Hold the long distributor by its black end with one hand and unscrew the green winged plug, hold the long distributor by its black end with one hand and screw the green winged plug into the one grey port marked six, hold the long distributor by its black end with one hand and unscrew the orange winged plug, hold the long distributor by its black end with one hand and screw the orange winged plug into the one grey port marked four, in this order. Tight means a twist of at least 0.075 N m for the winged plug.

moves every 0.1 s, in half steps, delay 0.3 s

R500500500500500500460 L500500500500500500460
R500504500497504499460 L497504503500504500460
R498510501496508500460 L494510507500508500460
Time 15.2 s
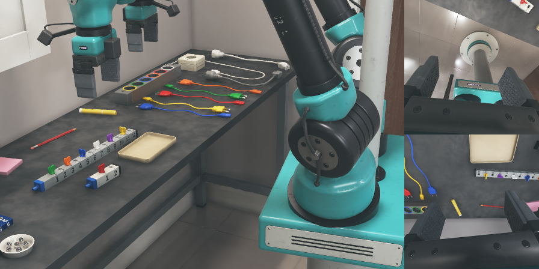C523 R460610655499600500468500405094 L448601544500600500532500595094

R496520501492518496460 L488522515500516500460
R496532500488530496466 L483534523500526500460
R492546503483542494500 L476550534500536500467
R491554503478550491500 L471560543500546500500
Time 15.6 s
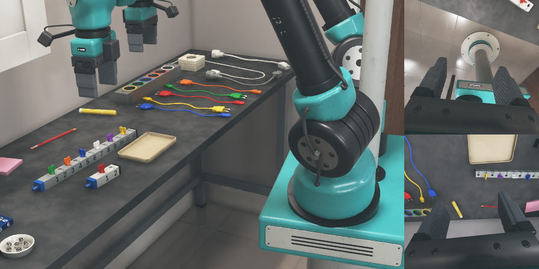C523 R460611656500600498464498407072 L447603545500600500536500593067

R488562502475556490500 L465570549500554500500
R488564502474560493500 L462574553500558500500
R486562503474560493500 L462576553500558500500
R487564505473560491500 L461578555501560502500
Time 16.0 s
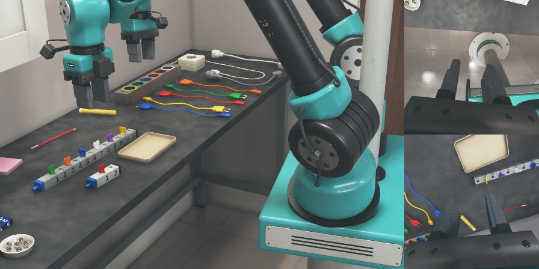C523 R458622656502599483435489425042 L441614553501600500562500578031

R484564504473560491500 L461576555501560502500
R487562505473560491500 L463574554500558500500
R485562506473560491500 L460576553500560500500
R485564506474560493500 L460578553500560500500
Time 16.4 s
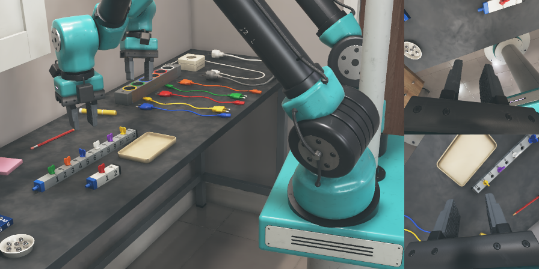C523 R456636657497593464408483465042 L433631565500600500590500544030

R483562506474560493500 L462576553501558502500
R485560506476558492500 L465570549503554501500
R487554505478550491500 L469562543502548499500
R488546507481542494500 L475552535500540500500
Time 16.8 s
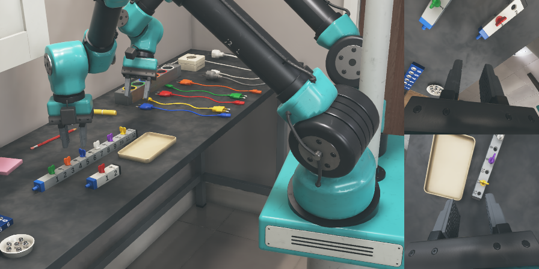C523 R452650658483585450402487512042 L424648576501600499600499500030

R491532505486532497500 L480536527501528502500
R495522504490522497500 L487522518501518502500
R496510501496510500500 L495512508500510500500
R498504501498504501500
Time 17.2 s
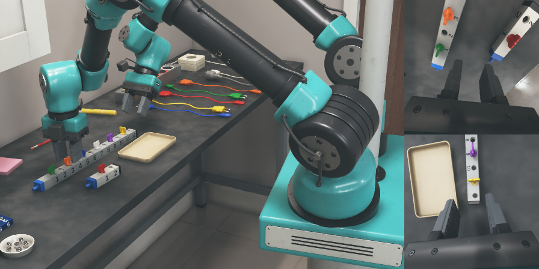C523 R449661659468578446412497548042 L418661585501600500594499467030

hold
L500500500
hold
R499506498
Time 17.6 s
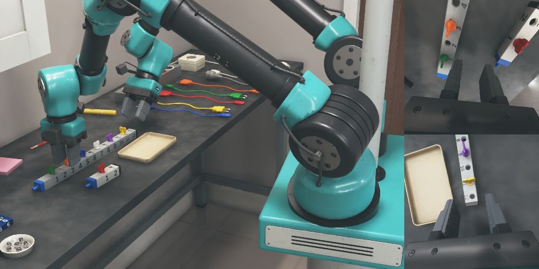C523 R449663659465576446416500554042 L416663587501600500592499461030

R498514494
R497522491
R493532486
R492534484
R490532485
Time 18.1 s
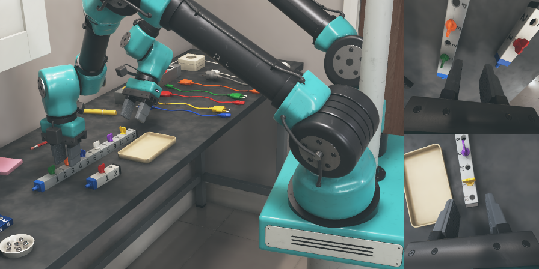C523 R448665658465576446416500554042 L416663587500600500592500461030

R491526488
R495518493
R499510496
R499502498
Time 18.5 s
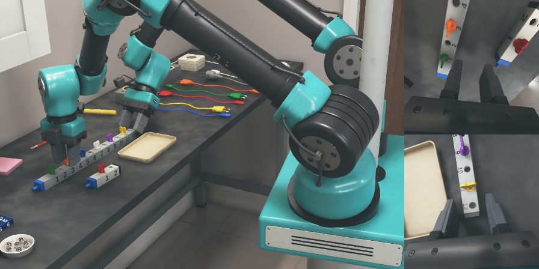C523 R446672655465576446416500554042 L416663587500600500592500461030

hold
R500500500502500499460
R500500500502500499460
R498500501500500500461
hold
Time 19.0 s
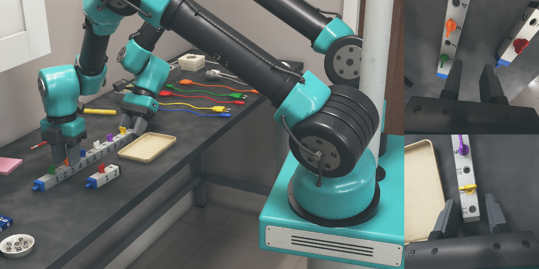C523 R446674654465576446416500554042 L416663587500600500592500461030

R500500500
hold
hold
hold
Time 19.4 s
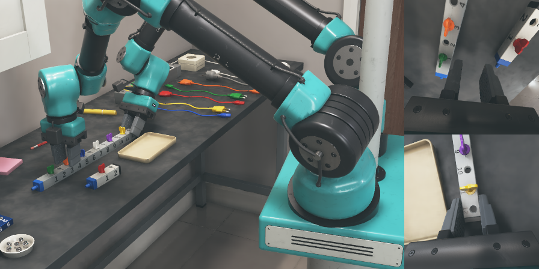C523 R446674654465577446416500554025 L416663587500600500592500461030

R501500502499496498500
R501500504499492498500
R503500508500488500500
R503500509500486500500
R503500509502484499500
R503502508502486499500
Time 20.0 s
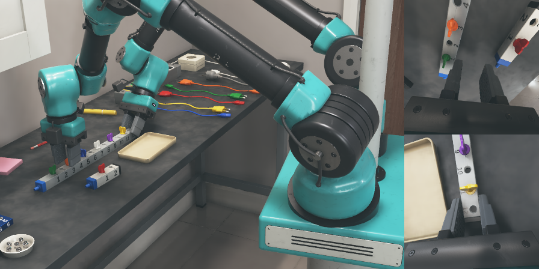C523 R446674655467577445414500552025 L416663587500600500592500461030

R502504506502492499500
R501504502504496499500
R500504500
hold
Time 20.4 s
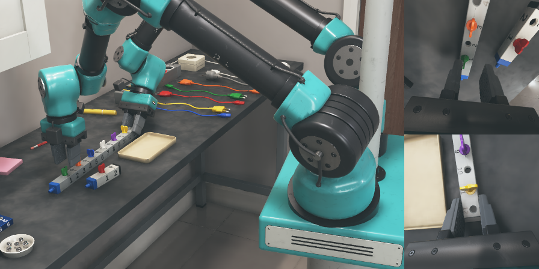C523 R447674656473577442409500542025 L416663587500600500592500461030

hold
L498506501500500500488
L494512502501502502484
L495520504
L495524504
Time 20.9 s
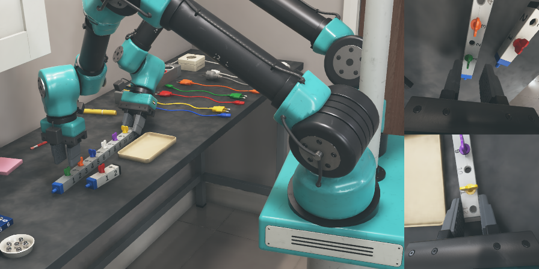C523 R447674657474577442409500540025 L416663587500600500592500461030

L496520501
L497512499
L500506500
hold
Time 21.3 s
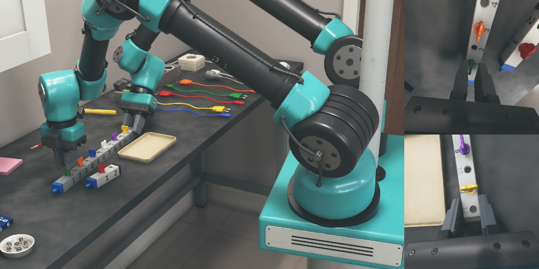C523 R447674657474577442409500540025 L415667587500600500592500460014

hold
hold
L500500500500500500486
hold
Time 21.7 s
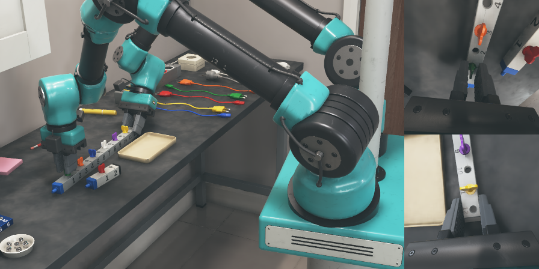C523 R447674657474577442409500540025 L415669587500600500592500460014

hold
hold
L500500500500488500500
L499502498500464500500
L499502498500436500500
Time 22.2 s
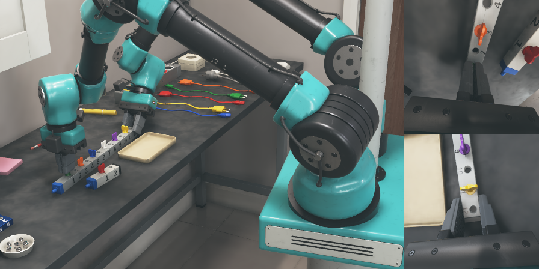C523 R447674657474577442409500540025 L415669587500600500592500460002

L499502498500412500500
L500502500500396500500
L500500500500394500500
L498500501500392500500
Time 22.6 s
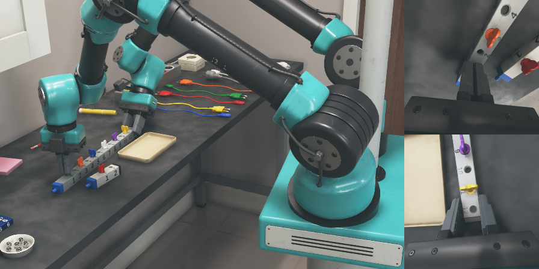C523 R447674657474577442409500540025 L415669587500600500600500493002

L497502499500394500500
L499502498500396500500
L499502498500396500500
L499502498500394500500
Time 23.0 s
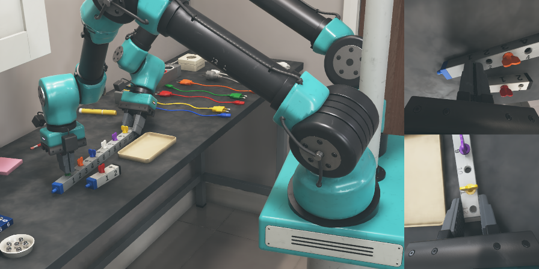C523 R447674657474577442409500541025 L415669587500600500574500567002

L499500498500394500500
L499500498500394500500
L499502498501394502500
L499502498501394502500
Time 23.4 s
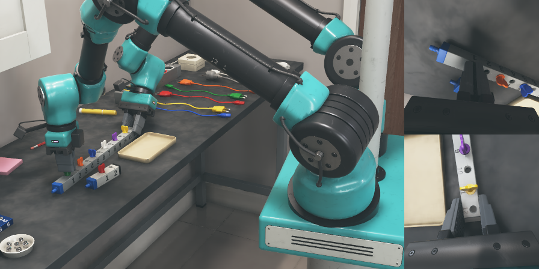C523 R447674657474577442409500540025 L415669587500600500505500600002

L499502498500394500500
L499502498498394501500
L499502498498394501500
L499500498500394500500
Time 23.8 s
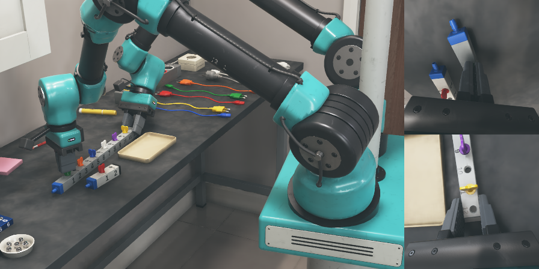C523 R447674657474577442409500540025 L415669587500600501432500573002

L499500498500408500500
L499502498498430501500
L499502498498452501500
L499502498500472500526
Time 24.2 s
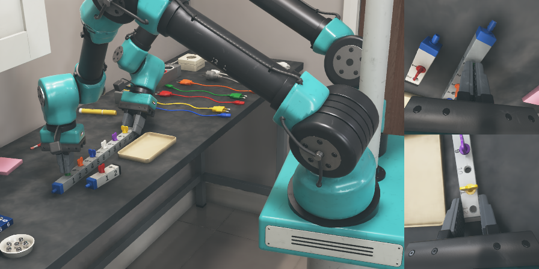C523 R447674657474577442408500540025 L415669587500600500400500504002

L499502498500488500500
hold
hold
hold
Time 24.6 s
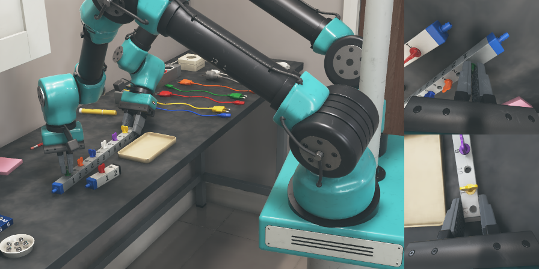C523 R447674657474577442408500540025 L415669587500600500404500473011

hold
hold
L500500500500532500500
L500500500500574500500
L500498500500598500500
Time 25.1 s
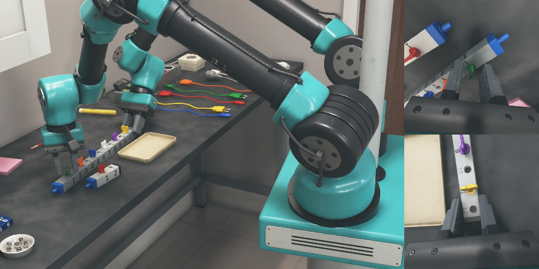C523 R447674657474578442408500540025 L415669587500600500404500473028

L500498500500606500500
L500500500500606500500
L500502500500606500500
L500502500500606500500
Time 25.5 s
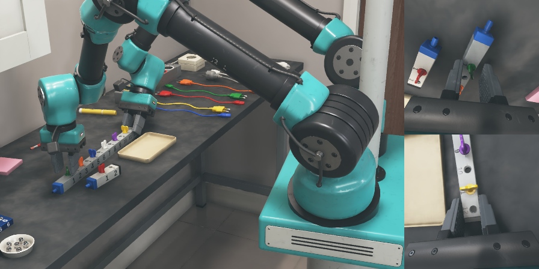C523 R447674657474578442408500540025 L415669587500600500404500527028

L500500500500608500500
L500500500500606500500
L498500501500606500500
L500500500497604499500
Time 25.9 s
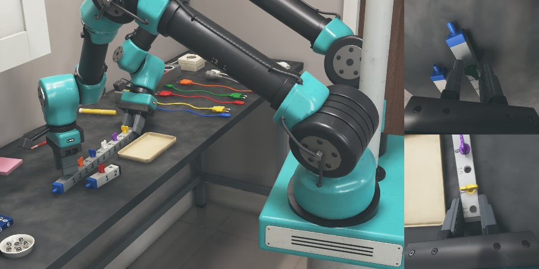C523 R447674657474578442408500540025 L415669587500600500452500588028

L500500500498606501500
L501500502500606500500
L500500500499606498500
L500500500499604498500
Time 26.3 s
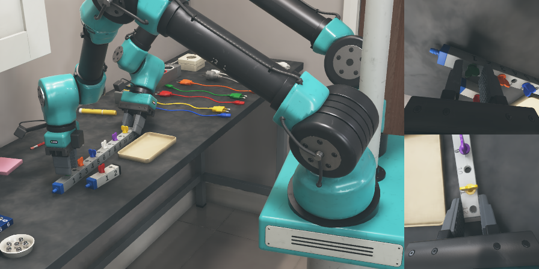C523 R447674657475578442408500540025 L415669587500600500530500596028

L500500500500608500500
L500500500500608500500
L500500500500604500500
L498500501500606500500
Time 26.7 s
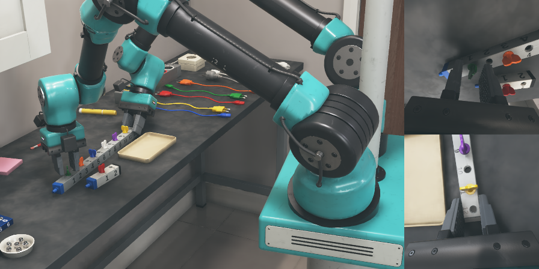C523 R447674657475578443408500540025 L415669587500600500589500545028

L500500500500606500500
L500500500500606500500
L500500500500606500500
L500500500500604500500
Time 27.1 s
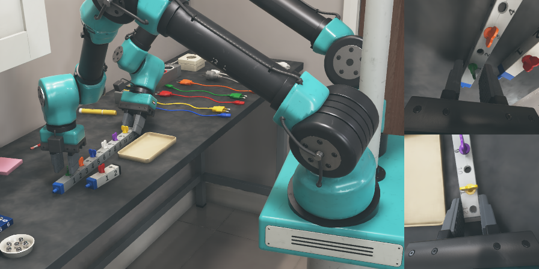C523 R447674657475578443408500540025 L415669587500600500595500468028

L500500500500604500500
L500500500500606500500
L500500500500606500500
L500500500500606500500
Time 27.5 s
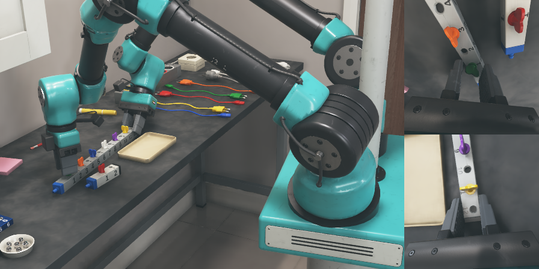C523 R447674657475578443408500540025 L415669587500600500544500410028

L500500500500604500500
L500500500500606500500
L500500500500590500500
L500500500500546500500
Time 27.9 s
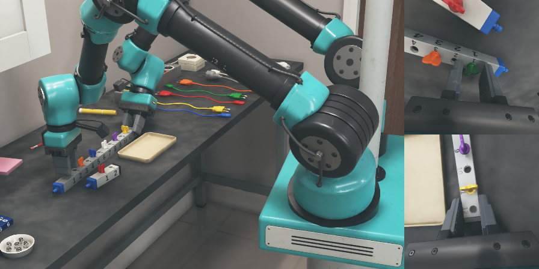C523 R447674657475578443408500540025 L415669587500600500467500406028

L500500500500514500500
hold
hold
L500500500500498500479
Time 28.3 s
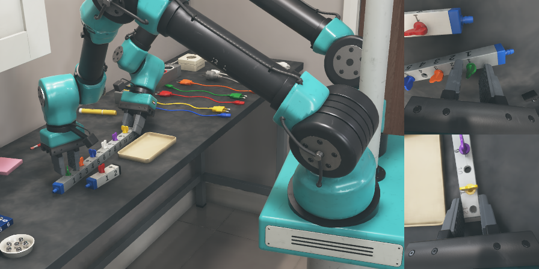C523 R447674657475578443408500540025 L415669587500600500424500435028

L501500502498498501472
hold
hold
hold
hold
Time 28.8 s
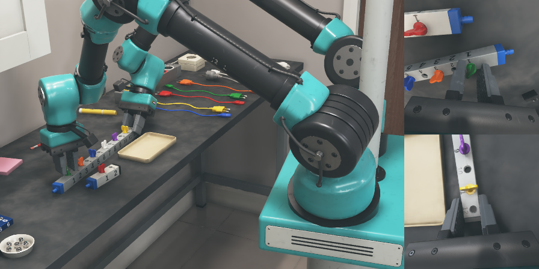C523 R447674657475578443408500540025 L415669587500600500425500434017

hold
L500500500500494500500
L500500500500456500500
L500498500500416500500
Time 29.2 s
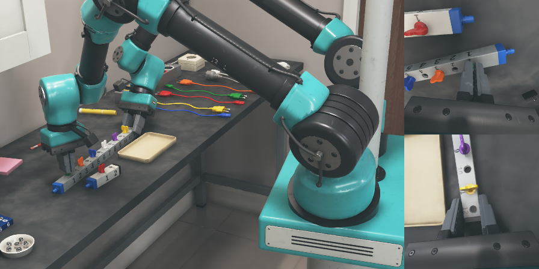C523 R447674657475578443408500540025 L415669588500600500425499434002

L500498500500400500500
L500500500500396500500
L500500500500394500500
L500500500501394502500
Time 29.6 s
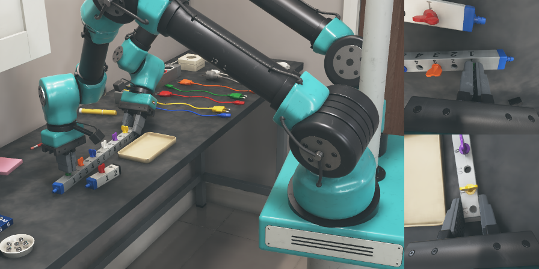C523 R447674657475578443408500540025 L415669587500600500449500414002

L500500500501394502500
L500500500500394500500
L501500502500394500500
L501500502500394500500
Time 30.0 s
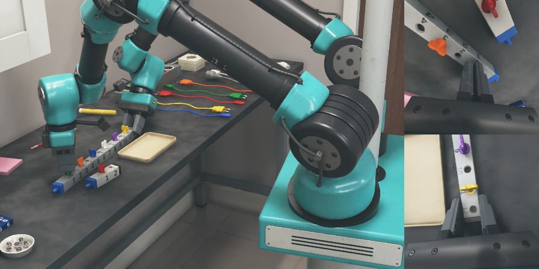C523 R447674657475578443408500540025 L415669587500600500525500403002

L501500502500394500500
L500500500500394500500
L500498500501394502500
L500498500501396502500
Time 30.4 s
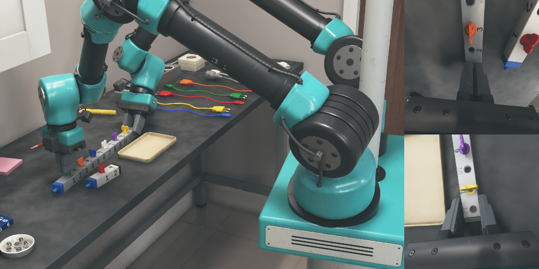C523 R447674657475578443408500540025 L415669587500600500587500450002

L500500500500396500500
L500500500500394500500
L500500500500394500500
L500500500500394500500
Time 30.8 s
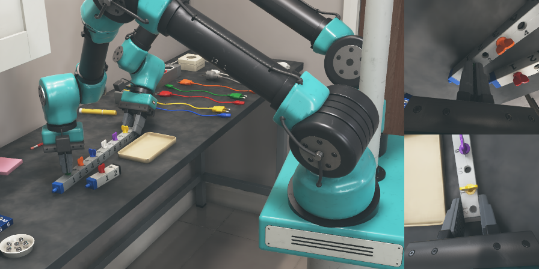C523 R447674657474578443409500540025 L415668587500600500596500527002

L500500500500396500500
L500498500500392500500
L500498500500394500500
L500500500500396500500
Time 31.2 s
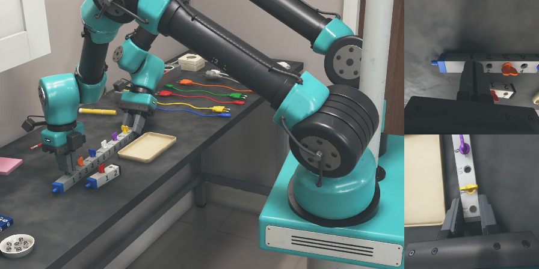C523 R447674657475578443409500540025 L415669587500600500548500588002

L500500500500394500500
L500500500500396500500
L499500498501394502500
L499500498501392502500
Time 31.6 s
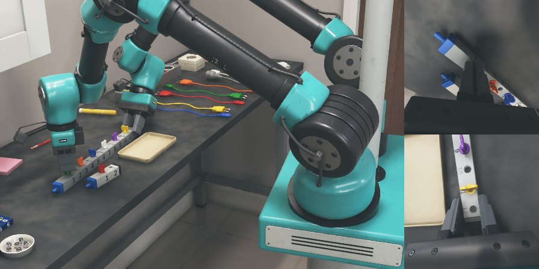C523 R447674657475578443408500540025 L416668588500600500470500595002

L499498498500394500500
L498500501498396501500
L500500500498398501500
L500500500500428500500
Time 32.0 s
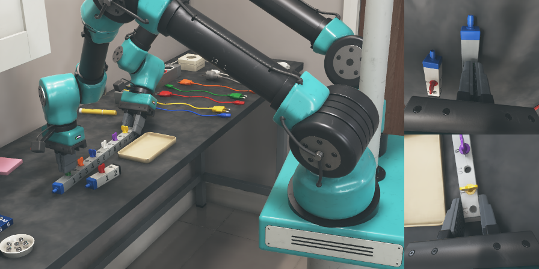C523 R447674657475578443408500540025 L416668587500600500411500545002

L500500500500464500526
L500500500500486500500
hold
hold
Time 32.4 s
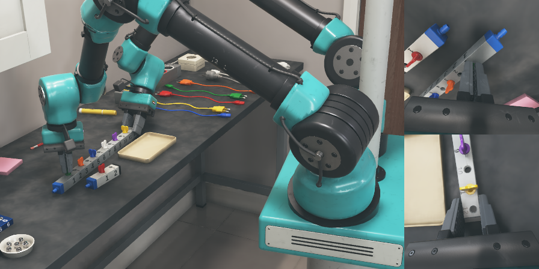C523 R447674657475578443408500540025 L415668587500600500402500478002

L500500500500504500500
L500500500500536500500
L500500500500576500500
L500500500500600500500
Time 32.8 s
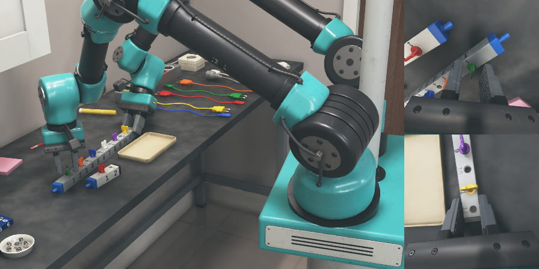C523 R447674657475578443408500540025 L415668587500600500404500472028

L500500500500606500500
L500500500500606500500
L500500500500606500500
L500500500500604500500
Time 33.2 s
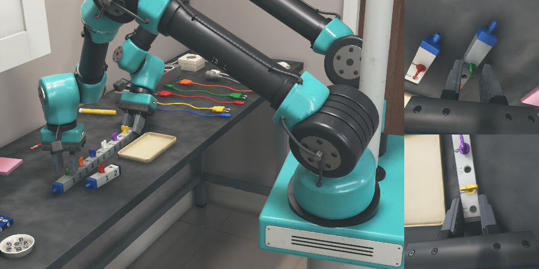C523 R447674657475578443408500540025 L415668587500600500402500520028

L500500500499606498500
L500500500499606498500
L500500500500606500500
L500500500500606500500
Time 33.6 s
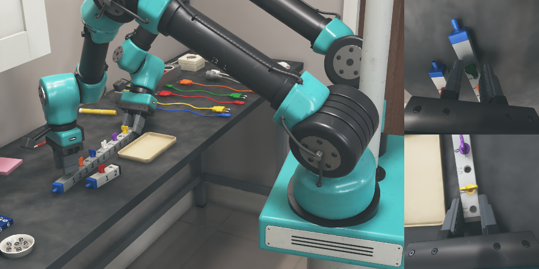C523 R447674657475578443408500540025 L415668587500600500446500584028

L500500500500606500500
L500500500500606500500
L500500500500608500500
L500500500500604500500
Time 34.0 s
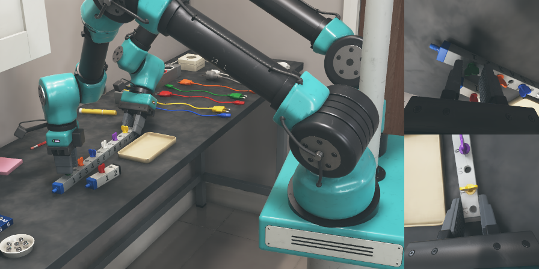C523 R447674657475578443408500540025 L416668587500600500522500598028

L500500500500606500500
L500500500500606500500
L498502501498606501500
L498502501498604501500
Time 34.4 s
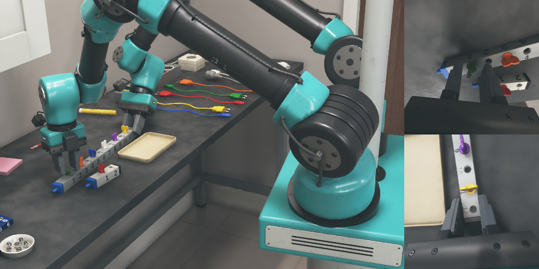C523 R447674657475578443408500540025 L416668587500600500585500553028

L500500500499604498500
L500498500499606498500
L500500500500606500500
L500500500500604500500
